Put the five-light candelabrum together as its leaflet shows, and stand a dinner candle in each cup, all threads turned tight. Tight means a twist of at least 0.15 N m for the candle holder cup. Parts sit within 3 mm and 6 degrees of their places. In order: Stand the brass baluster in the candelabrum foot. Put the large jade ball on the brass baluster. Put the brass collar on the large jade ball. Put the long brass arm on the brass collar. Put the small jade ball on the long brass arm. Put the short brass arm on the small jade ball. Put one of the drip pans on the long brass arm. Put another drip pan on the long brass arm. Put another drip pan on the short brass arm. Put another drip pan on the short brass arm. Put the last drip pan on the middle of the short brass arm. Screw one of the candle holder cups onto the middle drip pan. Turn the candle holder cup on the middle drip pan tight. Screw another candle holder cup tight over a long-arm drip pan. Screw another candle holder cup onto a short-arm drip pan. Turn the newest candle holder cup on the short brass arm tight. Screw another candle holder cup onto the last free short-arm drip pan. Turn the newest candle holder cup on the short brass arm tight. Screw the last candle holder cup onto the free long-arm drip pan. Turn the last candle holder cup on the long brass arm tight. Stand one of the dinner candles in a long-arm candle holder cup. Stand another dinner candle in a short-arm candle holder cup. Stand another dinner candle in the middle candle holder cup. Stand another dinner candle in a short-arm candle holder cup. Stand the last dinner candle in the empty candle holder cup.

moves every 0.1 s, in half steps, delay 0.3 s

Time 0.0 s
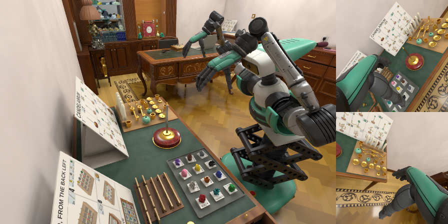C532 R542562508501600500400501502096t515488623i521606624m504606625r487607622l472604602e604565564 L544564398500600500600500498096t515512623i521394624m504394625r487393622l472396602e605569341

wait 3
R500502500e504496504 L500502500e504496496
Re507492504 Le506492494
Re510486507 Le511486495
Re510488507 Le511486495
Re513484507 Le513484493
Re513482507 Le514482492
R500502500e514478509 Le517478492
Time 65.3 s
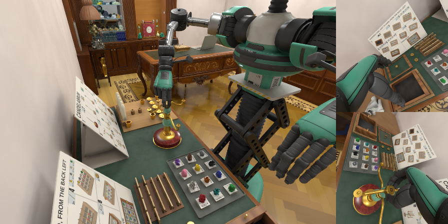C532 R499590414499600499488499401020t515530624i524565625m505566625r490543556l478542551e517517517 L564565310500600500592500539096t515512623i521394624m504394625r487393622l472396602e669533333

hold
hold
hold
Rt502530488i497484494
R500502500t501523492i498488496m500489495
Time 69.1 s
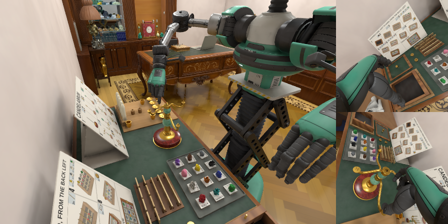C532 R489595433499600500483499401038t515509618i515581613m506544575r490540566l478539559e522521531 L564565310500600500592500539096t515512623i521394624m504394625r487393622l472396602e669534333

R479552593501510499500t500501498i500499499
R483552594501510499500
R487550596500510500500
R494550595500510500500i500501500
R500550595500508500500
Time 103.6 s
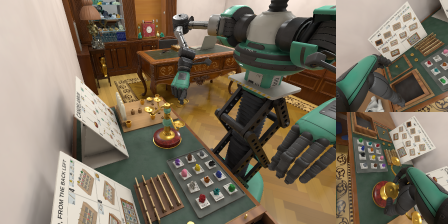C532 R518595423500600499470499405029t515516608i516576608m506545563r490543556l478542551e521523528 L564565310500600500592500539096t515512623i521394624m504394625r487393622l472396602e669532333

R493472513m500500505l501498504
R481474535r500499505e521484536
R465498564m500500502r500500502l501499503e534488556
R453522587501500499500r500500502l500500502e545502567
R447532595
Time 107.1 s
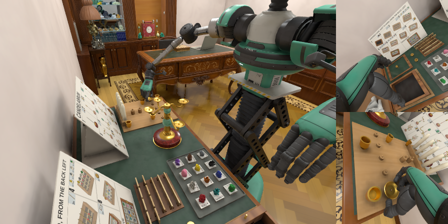C532 R469639513500600501471501404033t515514609i515580610m506544574r490541566l478539560e536538547 L564565310500600500592500539096t515512623i521394624m504394625r487393622l472396602e669532333

Rt501505498i501495498
Ri501490498
Rt501505498i501496498
Ri501497499
Rt500501500i500497499r500500499
Rt500502500i501495499m500500498r500500497l501500498
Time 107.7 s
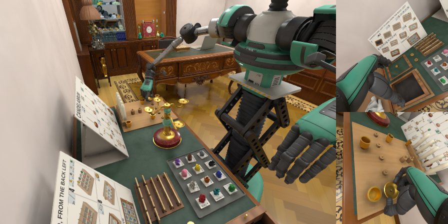C532 R469639513500600501471501404026t516518607i516573608m506544574r490541566l478539560e536538547 L564565310500600500592500539096t515512623i521394624m504394625r487393622l472396602e669532333

R501496499m500500497
R500488500t500505498i501494498m500500497r500500497l501500497
R502474490t500506498i500493498m500500497r500500497
R508454473i501492498m500500497l500500498
R515440449t500507498m500500497r500500497l500500498
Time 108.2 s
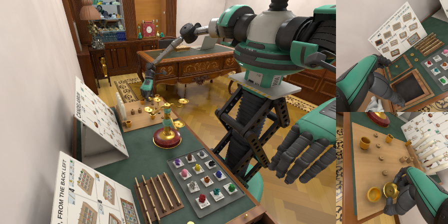C532 R469638513500600501471501404025t516518607i517573608m506544571r490540563l479539557e536537547 L564565310500600500592500539096t515512623i521394624m504394625r487393622l472396602e669532333

R522432428
R528432414i501491497m500500497r500500497l501501498
R530434410
R527436410m500500497r499501498l500501498
R527436407
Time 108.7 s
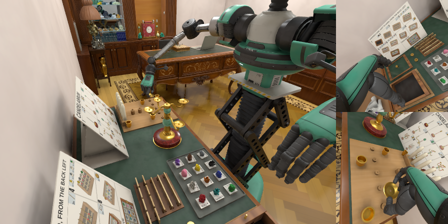C532 R473623499500600501471501404025t516518607i517573608m506544567r491540559l479539554e541531552 L564565310500600500592500539096t515512623i521394624m504394625r487393622l472396602e669532333

R529438406500502500500m500501498r500501498l500501498
R530440404
R530442404
R530444404499500499500r499501499l500501499
R530448404
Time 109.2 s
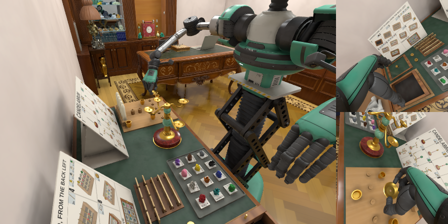C532 R480608475500600501471500404025t516518607i516572608m506545563r490541557l479541551e540527552 L564565310500600500592500539096t515512623i521394624m504394625r487393622l472396602e669532333

R530450402
R530452399500502500500
R531454397e456482451
R531456397
R530458399
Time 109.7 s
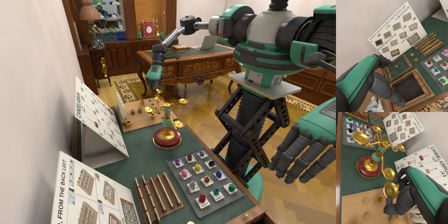C532 R488594450500600500471500404025t516518607i516572608m506545563r490542556l478542551e532526545 L564565310500600500592500539096t515512623i521394624m504394625r487393622l472396602e669532333

R531460397
R530462399
R527468413
R520476434499502501500e478484449
R512486461
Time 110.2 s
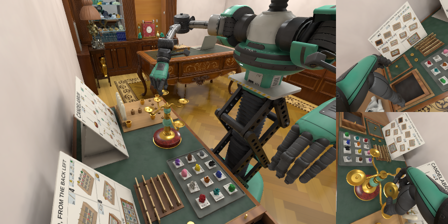C532 R496584423501600500471500404025t516518607i516572608m506545563r490542556l478542551e521522528 L564565310500600500592500539096t515512623i521394624m504394625r487393622l472396602e669532333

R506492483
hold
hold
hold
R499524501
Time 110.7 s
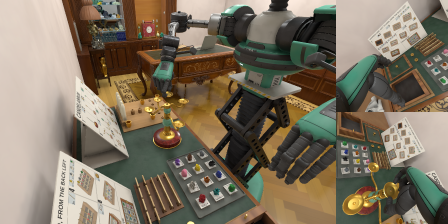C532 R499580414500600500470500405025t516518607i516572608m506545563r490542556l478542551e517520520 L564565310500600500592500539096t515512623i521394624m504394625r487393622l472396602e669532333

R497546500
R497550500
R497536500
R499528501
R501522501
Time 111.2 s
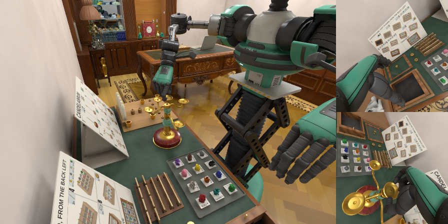C532 R498587414501600500470500405025t516518607i516572608m506545563r490542556l478542551e517523519 L564565310500600500592500539096t515512623i521394624m504394625r487393622l472396602e669532333

R500514500
hold
hold
hold
hold
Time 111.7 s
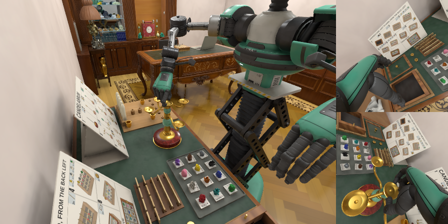C532 R498592414500600500470500405025t517518607i516572608m506545563r490542556l478542551e517525519 L564565310500600500592500539096t515512623i521394624m504394625r487393622l472396602e669532333

Rt500504499i501496499
Rt501500500i500499500
Rt499499500i500501500
Rt498498500i499502500
Rt498497501i500503500
Rt499495504i499507501m500499503r500499502l500499501
Rt500497502i499506502m500499506r500498506l501497503
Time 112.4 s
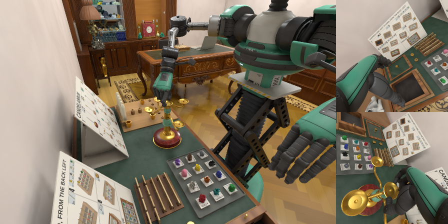C532 R498592414500600500470500405026t516518608i517573608m506545563r490542556l478542551e517525519 L564565310500600500592500539096t515512623i521394624m504394625r487393622l472396602e669532333

Rt500499500m500500506r500499505l500499504
R500486500m500500506l500499503
R500462500m500500505r500500502l500499505
R499444501r500500502e503474509
R500446503m500500502r500500502l501500504e503474509
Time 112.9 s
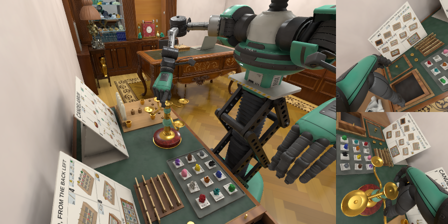C532 R498592414500600500470500405033t515514609i515580610m506544569r490541561l478540554e517525519 L564565310500600500592500539096t515512623i521394624m504394625r487393622l472396602e669532333

R500460500r500500502l501500502e501482504
Rr500500502e500494500
Rr500500502
R500500500
hold
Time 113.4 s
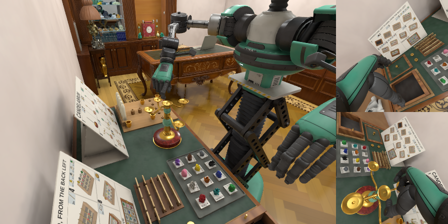C532 R498581414500600499470499405033t515514609i515580610m506544574r490541564l479539559e517520520 L564565310500600500592500539096t515512623i521394624m504394625r487393622l472396602e669532333

Rt501500501i500501501m500500501
Rt501496507i501506509m499501512
Rt503488513i502516514m499509532
Rt498480512i504521511m499537546
Rt499480506i507516504m501559536
Rt499488502m501545518
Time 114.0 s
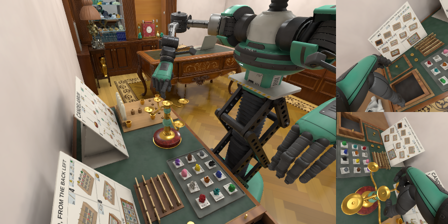C532 R498581414500600499470500405038t516511614i516585617m506543582r490541565l479539560e517520520 L564565310500600500592500539096t515512623i521394624m504394625r487393622l472396602e669532333

Ri504503500m501527502
Rt500498499i502501500m501511499
Rt499499499
Rm500503500
Rt500499500
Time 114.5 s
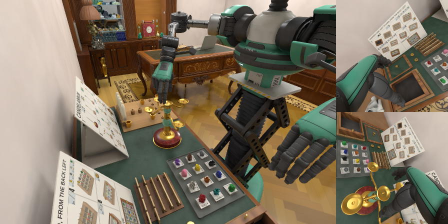C532 R498581414500600499470500405096t516489624i523606624m506602626r490541565l479539560e517520520 L564565310500600500592500539096t515512623i521394624m504394625r487393622l472396602e669532333

hold
hold
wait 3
R487506521500498500500t500509501i500492501m500496500
R471514545t500515501i500487501m500490500
R456522570500498500500t500516501i500486501m500488500
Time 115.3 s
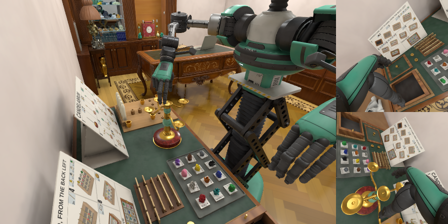C532 R498581414500600499470500405096t515488623i524606624m506607625r490541565l479539560e517520520 L564565310500600500592500539096t515512623i521394624m504394625r487393622l472396602e669532333

R450524584500496500500t500513500i500488500m500488500
R450526592t500514500i500488500m500488500
R452524594501498499500t500513500i500489500m500488500e532506556
R455526594501498499500t500506500i500490500m500488500e532504550
R457532591t500503500i500495500m500489500
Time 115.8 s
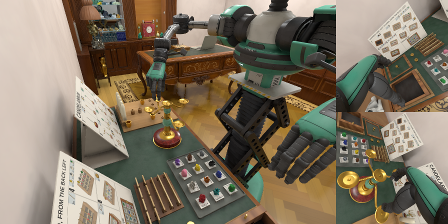C532 R488586431500600499472499404063t515509624i524585625m506590625r490541565l479539560e523524532 L564565310500600500592500539096t515512623i521394624m504394625r487393622l472396602e669532333

R466548586500496500500t500502500i500497500m500495500
R475566575t500501500i500498500m500499500
R485586551t500512498i499492499m500495499r500500499l500501498
R494600525t500501500i500499500m500499500r500500501l500501500
R498606507i500502500m500499500l500500501
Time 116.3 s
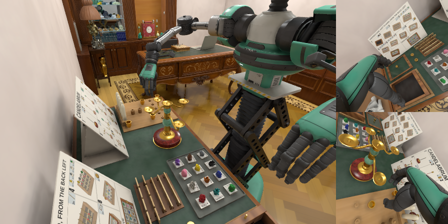C532 R478597453500600500474500403044t515517624i524576626m506577625r490541565l479539560e530527542 L564565310500600500592500539096t515512623i521394624m504394625r487393622l472396602e669532333

R500600503e483526474
R500578500e486520477
R500552500e493518484
R501524499
R503508500
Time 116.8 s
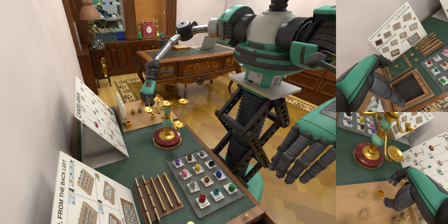C532 R477621457500600500474500403042t515519624i524575625m506575625r490541566l478539560e528534538 L564565310500600500592500539096t515512623i521394624m504394625r487393622l472396602e669532333

hold
hold
R501520501
R504542501
R506552503
